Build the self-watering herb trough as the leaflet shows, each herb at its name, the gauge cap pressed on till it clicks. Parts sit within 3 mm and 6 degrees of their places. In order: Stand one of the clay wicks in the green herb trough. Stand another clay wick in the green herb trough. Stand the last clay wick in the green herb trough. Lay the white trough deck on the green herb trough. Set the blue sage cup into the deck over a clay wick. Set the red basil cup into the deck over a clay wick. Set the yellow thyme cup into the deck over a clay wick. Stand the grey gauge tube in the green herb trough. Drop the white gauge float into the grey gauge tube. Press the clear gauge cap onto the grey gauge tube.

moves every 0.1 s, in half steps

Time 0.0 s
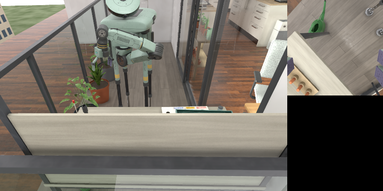C536 R426640521482598502568511573120e518619535

hold
R499500498
R492498491496502505500
R480496477489506512500e501506497
R466492460481510518500e501506497
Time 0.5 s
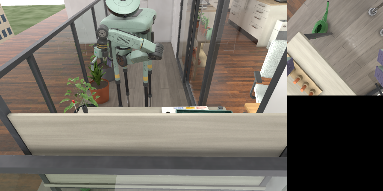C536 R424640519478598499569516571120e518620534

R454484446474514522500e501510494
R443474430464520529500e500516490
R435460414454524536500e502520489
R432444406444526538500e503522491
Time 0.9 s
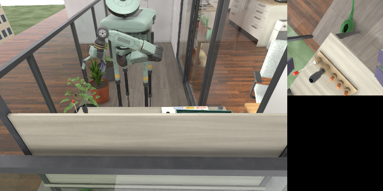C536 R413635505458589480571545554120e517622532

R432424399432528539500e502526489
R434402395421530537500e503530486
R442382399409532533500e502534484
R451362410399530529500e502536484
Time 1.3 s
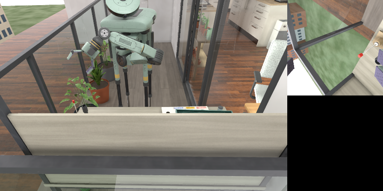C536 R401619486435562456564576512120e517628529

R463350428391526525500e501534487
R478342450384520521500e501534487
R490340471378514515500e500536486
R504354488387508511500e503524493
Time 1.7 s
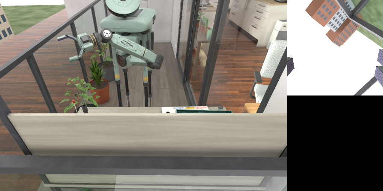C536 R394584472419502441548560435120e516634526

R506380501396502503500e505502504
R498414518400498495500e508488512
R485442534399498486500e505484511
R480468545406500482500e504488509
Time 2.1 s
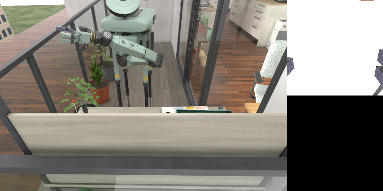C536 R394566474418468452548508412120e518631529

R478488549413502479500
R476508550422504478500
R478520546434504477500
R481526540445504479500
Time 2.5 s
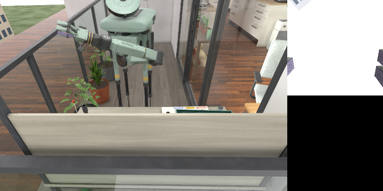C536 R388565485411461478542445428120e518628531

R485528532454504483500
R487526523466504485500
R491520516478504488500
R497510509488504493500
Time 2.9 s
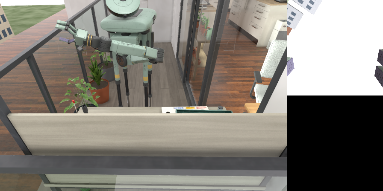C536 R386570490406467490533424444120e519625532

R499504503
R500502500500500500500
hold
hold
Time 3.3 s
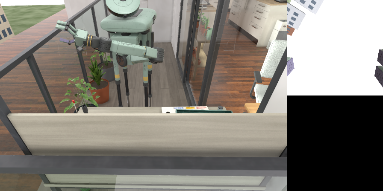C536 R386571491406467491532422446120e519625532

R498510508491504497460
R497520517480508492460
R497532524472510487460
R495540528470510484460
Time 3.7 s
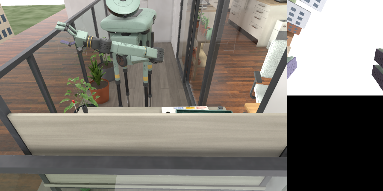C536 R385575494404471499526415454110e519625533

R495548528468512481460
R497552524469512480460
R501558519469510480460
R503564515468510478460
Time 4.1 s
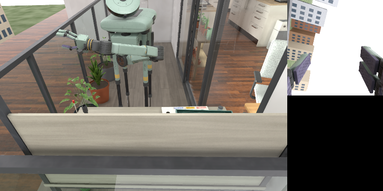C536 R385585499402486512510404473074e519623534

R505566511469510475460
R506570508470510474465
R508572502472508473500e498494501
R512574497474508472500e498500497
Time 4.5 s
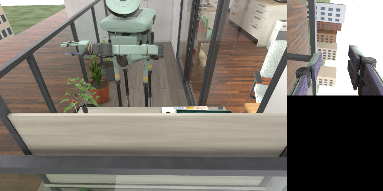C536 R386600500402507519492400494038e519620536

R516578492473506470500e499506496
R520578487473506470500e499502498
R524576482475504471500e499504496
R526578478476504468500e500508493
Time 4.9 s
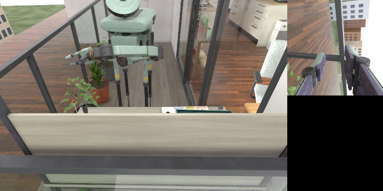C536 R390616498407530519472405514030e519622535

R531578474476502468500e498508494
R535576469478502467500e497504495
R538574467478500467500e499500498
R542572462478500467500e499500498
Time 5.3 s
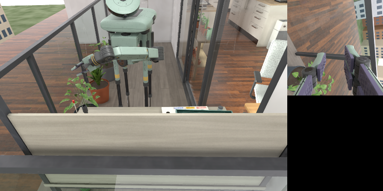C536 R397632492417553514452417529030e519623534

R547570459479498466500e499500498
R550566456479496466500e498504497
R554564454479496466500e499500498
R557560452481496465500e498502497
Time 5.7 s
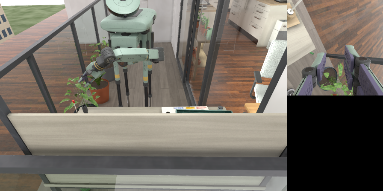C536 R408647482432573502433437539030e520625533

R560552450481494465500e498500497
R565550449481492465500e497492502
R568544447482492466500e498496501
R571540447482492466500e497498499
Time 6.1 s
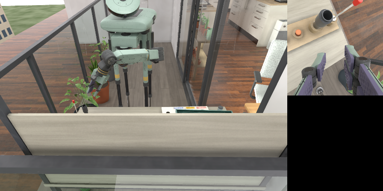C536 R421657472452587489419460543030e519625533

R572536446482490466500e499506496
R572530449481490465500e498500497
R567526452482488466500e498506494
R560526457483488468500e497502495
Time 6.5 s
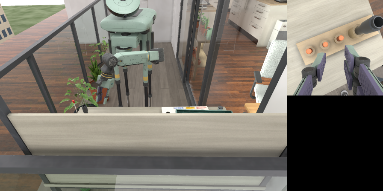C536 R436664461475594475409486540030e519626532

R548532468487492477500
R536540478493494486500
R520550487
R510554493
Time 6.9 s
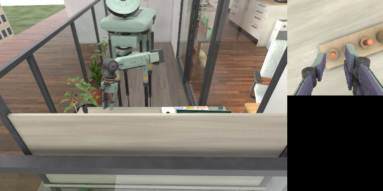C536 R444670456487594469407499536030e520627532

R502538499499500498500
hold
hold
hold
